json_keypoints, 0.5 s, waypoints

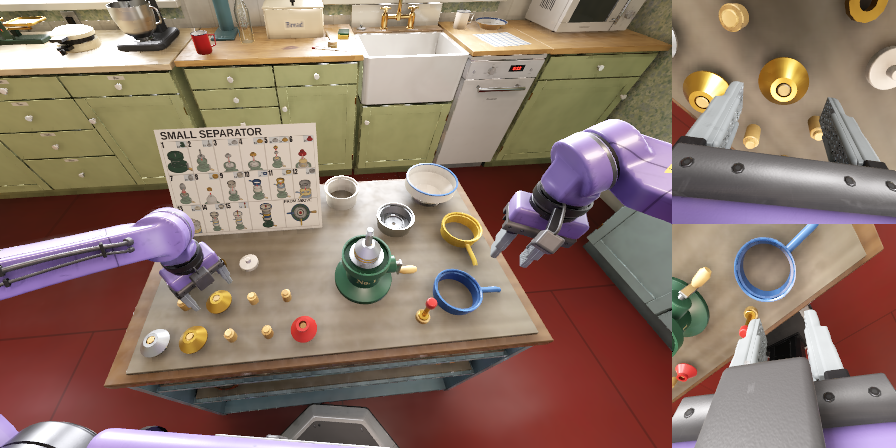R 422 -301 234, 0 0 -100, -36 -93 0, 40. L 385 308 85, 0 0 -100, 81 -59 0, 75. Base. Camera 127 5 642, 65 4 -76, 6 -100 0
{"right": {"points": [421.7, -301.3, 354.3, 432.5, -273.5, 234.3, 411.3, -329.2, 234.3]}, "left": {"points": [384.4, 308.2, 204.8, 423.0, 279.5, 85.0, 346.4, 335.9, 84.6]}, "base": [0.0, 0.0, 0.000]}

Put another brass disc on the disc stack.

{"right": {"points": [421.5, -301.8, 354.1, 432.3, -274.1, 234.1, 411.1, -329.8, 234.1]}, "left": {"points": [383.9, 307.5, 153.8, 422.7, 279.7, 33.9, 345.6, 335.3, 33.8]}, "base": [-0.1, 0.0, 0.000]}
